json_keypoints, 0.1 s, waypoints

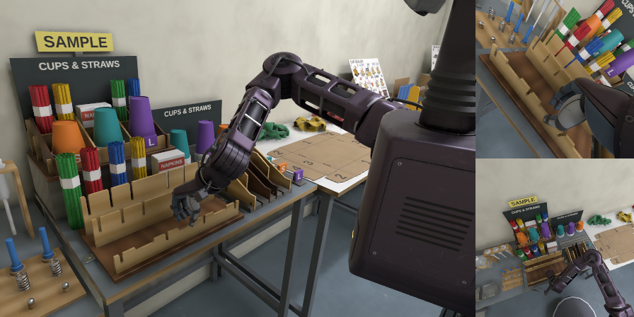R 475 -23 49, 4 -2 -100, 100 -8 4, 19, tips 13 24 104, 18 56 105, 3 54 105, -11 51 102, -24 53 92. Base. Camera 116 448 452, 41 -82 -39, -88 -47 5
{"arm": {"points": [470.7, -20.8, 168.6, 456.1, -21.3, 47.9, 494.6, -24.2, 49.4], "thumb": [13.4, 23.8, 104.5], "index": [17.6, 56.2, 105.3], "middle": [3.4, 53.9, 104.7], "ring": [-10.5, 51.2, 102.1], "little": [-23.9, 52.8, 92.1]}, "base": [0.0, 0.0, 0.000]}

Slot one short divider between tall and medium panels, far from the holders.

{"arm": {"points": [468.8, -23.8, 190.7, 452.1, -28.4, 69.7, 498.5, -28.2, 72.2], "thumb": [13.0, 19.0, 104.3], "index": [17.6, 60.0, 105.3], "middle": [3.4, 57.9, 105.1], "ring": [-10.5, 55.1, 102.1], "little": [-23.6, 58.2, 91.8]}, "base": [0.1, -0.1, 0.000]}
